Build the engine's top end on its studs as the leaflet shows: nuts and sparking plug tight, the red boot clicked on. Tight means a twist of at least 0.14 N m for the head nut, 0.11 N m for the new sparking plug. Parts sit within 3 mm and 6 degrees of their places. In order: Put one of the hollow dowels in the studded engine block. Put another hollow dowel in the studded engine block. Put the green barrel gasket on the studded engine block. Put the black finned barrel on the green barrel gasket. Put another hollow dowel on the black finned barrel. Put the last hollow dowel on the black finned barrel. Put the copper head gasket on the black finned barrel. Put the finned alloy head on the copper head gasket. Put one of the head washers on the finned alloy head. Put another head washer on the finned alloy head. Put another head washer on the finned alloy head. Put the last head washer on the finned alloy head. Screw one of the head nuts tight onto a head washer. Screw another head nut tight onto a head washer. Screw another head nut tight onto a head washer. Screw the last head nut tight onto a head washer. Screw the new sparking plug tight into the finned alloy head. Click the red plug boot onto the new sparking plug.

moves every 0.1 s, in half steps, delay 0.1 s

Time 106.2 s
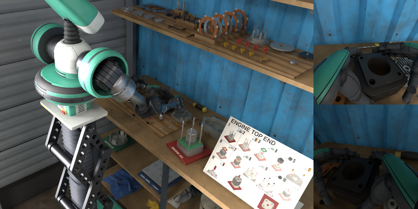C532 R529745652450569552566491575096t515476616i521619617m504618618r487618615l472613596e498685541 L518746662555569454429509430096t515524616i521383618m504382618r487381615l473391599e404688630

Ri500498501m500487504r500487504l500491506 Lt500497502i500499499m500512505r500513504
Rt501494496i499497501m500498500l500495503 Lt501506495m500513502r500512502
Rt502506501i499484506m500498500r500498500l500499500 Lt502497501i499510504m500500499r500503500l500499500
Rt502522505i499476508m500495500r500498501 Lt501474506i499518507m500502500
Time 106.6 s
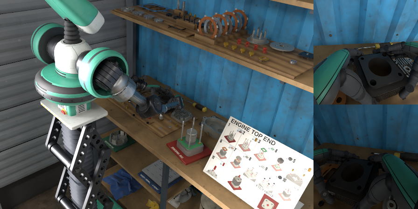C532 R530745653451569553566490574096t514481619i522617619m504607625r487604621l472601604e498685541 L518746662556569454430510430096t514520619i521385619m504394625r487397621l472399604e404688630

Rt502534506i499473507m500490501r501497501l500502499 Lt501460507i499524507m500507501
Rt502526505i497479505m500492501r501496501 Lt502459505i499526507m500512502r500501501
Rt502525504i496477506m500490501r501495501 Lt502464503i499528507m500514501r500504501
Rt502525503i496476506r500494501 Lr501507502
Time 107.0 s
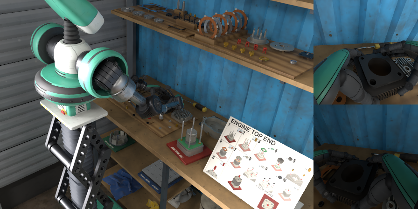C532 R530744653451569553566490575096t514487622i524612622m504606624r487603622l472603603e499685541 L518746662555569454429510430096t514512622i522387621m504393624r487396621l472399604e404688630

Rt503527503i496475506m501489501 Li498529507r501507501
hold
hold
R493504501 L503498497t503466503
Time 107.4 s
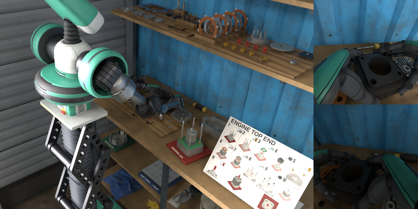C532 R530744652451569553566489575096t515487622i524612622m504606624r487603622l472602603e498685541 L518746662555569453429510430096t514512623i523387620m504392624r487397621l472399604e404688630

R494498500 L504494499
R496494501 L504492499
R497488503t503525503i495475506m501487501r502494501 L504488499t504467503i496529508m501517502r501506501
R497484503 L503482497
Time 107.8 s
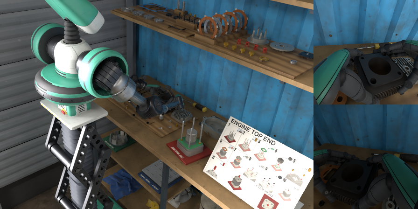C532 R530744652451569553565490575096t515488622i523612622m503607625r486603622l472602603e499685540 L517745662555569454429510430096t514511623i523387621m503392624r487397621l472399604e403688630

R497480503 L503478497
R496478501 L503476497t504468502i497531507r502503501
R494478503t504524502i496480504m502485501 L501474496e490494513
R494484503i496486502m503483501r502494501 L503478494t502469503m503517501r502503501e491494511
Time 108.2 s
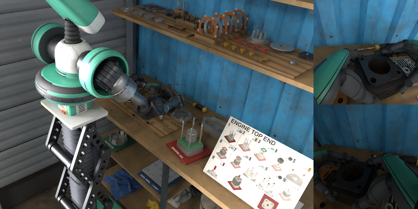C532 R530741652451569553566490575096t514489623i522604625m502609624r486602622l472602603e500685538 L517743663555570453429509430096t515511623i520387621m502392625r486398622l472399604e402688631

Lr502506501e499496507
hold
Lt501470503
R496488504501500499500t503522502i496486503m504482502r502493501
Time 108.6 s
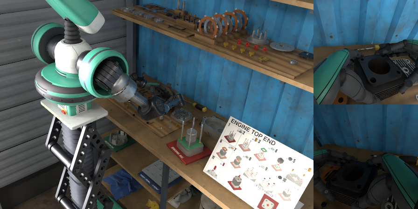C532 R530740652450569552565491575096t515489623i522605624m502609624r486602622l472602603e501685537 L517742662554570453429508430096t515511623i519388621m501392625r486398622l472399604e400687633

R493490504504500496500 L503488494506500494500
R492492503508500492500 L500490492510500490500t500470502m504518501r501505501
R490496499513502490500 L500494489513500487500
R490500499511502492500t501522502i496487502m504481501r502494501 L500496489513500487500
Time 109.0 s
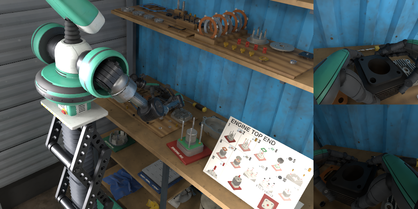C532 R529741652454569555565484575096t515489623i521605624m502609625r486602622l472602603e499687535 L517743662557570457430515430096t515511623i519388621m502392625r486398622l472399604e399689631

R493502501507500496500 L501498490
R496500504504500499500 L503498494t500471502
R496498504
Rt502516503i497491502m503486501r502495501 L506494494503500497500t499479503i500522506m503514501r501504501
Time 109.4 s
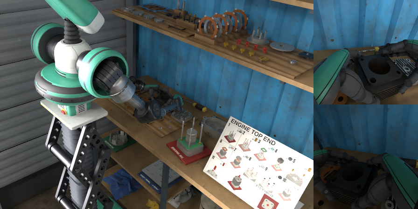C532 R529742651455568558564479574096t515489623i521605624m502609625r486602622l472602603e497688536 L516744662560569459431519431096t514511623i520388621m502392625r486398622l472399604e399690629

Rt499505501i499497501m501495501r501498500 Lt500493502i500507503m501505501r500501500l500499500
Rt500499500i500501500m500501500r500501500 Lt500501500i500499500m500499500r500499500
Ri500502499m500502499r500502500l500502499 Li500499499m500498499r500498500
Rt501500500i500503499m500502499r500502500l500503498 Lt501499500i500498498m500498498r500498500l500498499
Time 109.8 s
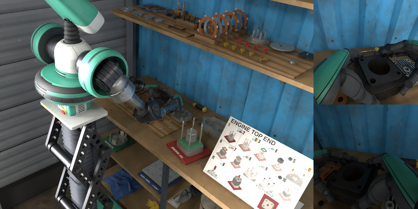C532 R529742651455568558564479574096t513485622i521605624m502610624r486604622l472603603e497688536 L517744661560569460431520431096t513515622i520387621m502390624r486396622l472399604e399690629

Rt502500500i500503498m500502498r500502500l500503498 L503498497t502500500i500495497m500498498r500498500l500498499
Rt502497499i500509496m500505497r500506498l500506496 Lt502503499i500493495m500495497r501493497l500495496
Rt501489494i500510494m501509493r501511495l500512491 Lt502511494i501488491m501491494r502490495l500489492
Rt501485490i500515491m502510492r502510494l499515487 Lt504515491i501488491m502489492r502490494l500486489
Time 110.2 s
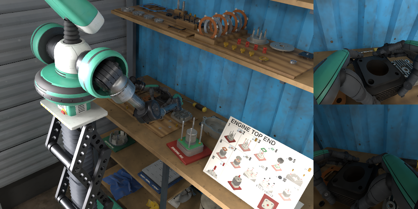C532 R528742652455568558564480574096t515483621i521608623m502614621r486609620l472607600e497688536 L517744661560569460431520431096t515517621i519384620m502386621r486391620l472395602e399690629

Rt499490494i500507495m502508494r501508494l499510491 Lt499509494i501495494m502493495r501491494
Rt499498497i500506495m501503498r500507495l500504496 Lt498502497i501501499m501498498r500493495l499494495
Rt500502500i500505495m500499501r500505497l500501499 Lt498499500i501504502m500501501
Ri500506495 Lt500499500m500501501r500498499
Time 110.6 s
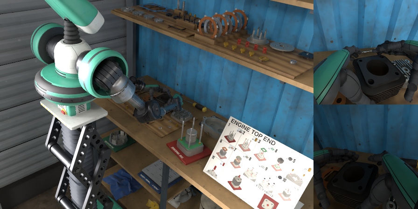C532 R528742652455568558564480574096t515472614i521617619m504623615r487620613l472616593e497688536 L517744661560569460431520431096t515528614i521377613m504378615r487380613l472383592e399690629

Ri500502498
hold
Ri500499500 Li500500501
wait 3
R501502501t501497499i500502499m500502499r500502498l499503497 L499504501t500502499i500498498m500498498r500498498l500498498
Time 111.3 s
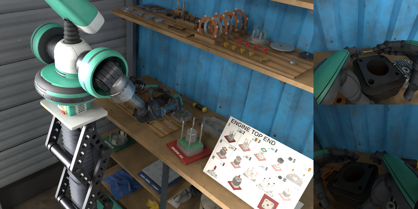C532 R529742652455568558564480574096t514473614i521620615m504621616r487621612l472616593e497688536 L517744661560569460431520431096t515527614i521379615m504379616r487379612l471382592e399690629

R501508501 L499508504499500501500
R503512503499500501500t500498499i500502499m500501499 L499512504
R504516501497498500500 L500514503497498500500
R501516501 L500516500
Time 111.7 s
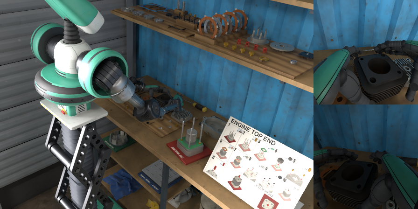C532 R529744652455568557564481574096t515471613i521622614m504623615r487623611l472617592e496688538 L517746662560569459431519431096t515529613i521377613m504377614r487377611l471381590e400690629

R499518501499500501500 L501510499
R497514503 L501504499
R499508501500500500500
hold
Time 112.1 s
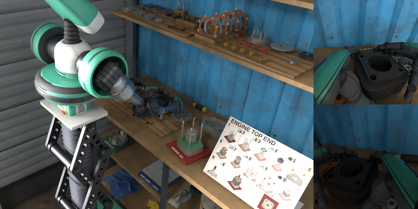C532 R529747652454569556564481575096t515471613i521622614m504623615r487623611l472618592e495686542 L517748662560568459431519430096t515529613i521377613m504377614r487377611l471380590e402691627

hold
hold
R500500500t500505503i500492505m500494504r500495504l500494505 Lt500495503i500506504m500505504r500505504l501506505
Rt500511507i500487509m500489508r500490508l500489509 Lt501489507i500512508m500511508r500510508l501511509
Rt500511507i500486509m500488508r500489508l500489509 Lt501489507i500512508m500512508r500511508l500511509
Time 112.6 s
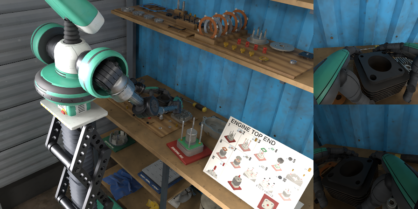C532 R529748652454569556564481575096t515473615i521618617m504619617r487621613l472613596e495686543 L517748662560569459431519430096t515526615i521381616m504380617r487379613l472384593e402690627

Rt500508504i500497501m500488506r500487507l500491506 Li500506504m500513507r500512507l500510507
Rt501498499i499499499m500487503r500486504 Lt500501500i500498498m500513504r500513504l500510507
Rt501492495m500488502r500488502l500494503 Lt500509494m500512502r500513502l500509505
Rt501503500i500490505m500501500r500498500l500501500 L499502496t500499500i499511506m500505501r500507500l500505503
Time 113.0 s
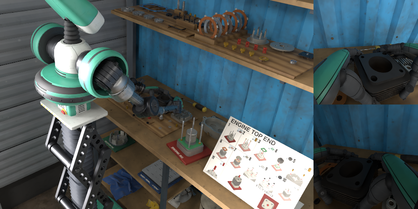C532 R529747653454569557564481575096t515479618i521617618m504605625r487603621l472601604e495686543 L517747662561568459431519430096t515520619i521383618m504394625r487396621l472398603e402690627

Rt500520506i500482508m500498501 Lt500477506i499522510m500509501r500503500
Rt501535509i499476508m500494501r500503500 Lt501461508i499529510m500513501r500506501
Rt501534506i499474507m500492501 Lt501461505i499531509m501513501
Rt501533505i499472507m500492501 Li499533509m501514501r500503500
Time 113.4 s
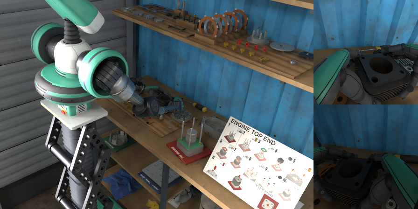C532 R530747652454569557564481574096t515484621i522614620m504604625r487604621l472603603e495686543 L517747663561568460432519430096t515516621i522384620m503397625r487402622l472401605e402690628

Rm501491501r500499500 Li499531509r501501500
hold
Rt501530503m500490500 Lt500464503r501500500
Lt500465503m500515500r500502501
hold
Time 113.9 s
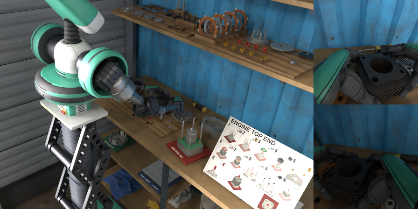C532 R530747652453569556563482575096t515486622i522614620m504605625r487603621l472603603e495686543 L517747663560568459431519430096t515515622i522385620m504396626r488402622l472401605e402690628

Rt501528503i498472508m500487501 Li497531509r500506501
R496500504 L501504493
R496498504 L501502496t502468503i495533509m502518501
R499494504t501526502i498469508m501485501 L504498499
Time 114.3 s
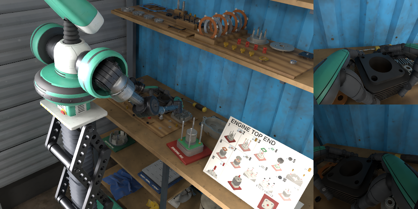C532 R529747652453569555563482576096t515487622i522616619m504607625r487603621l472603603e495686543 L516746662561568459431520430096t514513622i524384620m502394625r486401622l472401605e401691628

R499490504i498468508 L504492499i494532509m502520501r502506501
R499484504 L504486499
R500478503i498471508 L506482497t503469503i494534509
R500474503t502525503i498469508r500499501 L504476496
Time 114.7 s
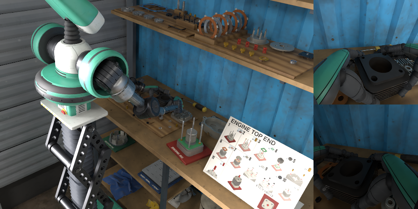C532 R529746652454569556563482575096t515488623i522614620m503607625r487603621l472603603e496687540 L517745663560569459431519430096t514513622i523386621m501394625r486401622l472401605e400691629

R499470504r501495501 L501474496
R497472503m503484501r501494501e513498484 L501476496
R497480503 Li495530507m505519500
Rt501525502r500498501
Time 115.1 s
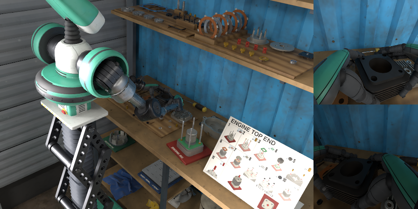C532 R530744651454569555564482575096t515487622i521613620m502606625r487602622l472603603e498687537 L517743662560569459431519430096t514514622i522387621m501395626r486402622l472401605e398690630

Rt500525503m503485501r500499500
hold
R497482503t500524502r500496501 L503488494
R496476501r500498501 L501482493500500500500t503470503r502505500
R494470500504500496500 L499474493501500499500
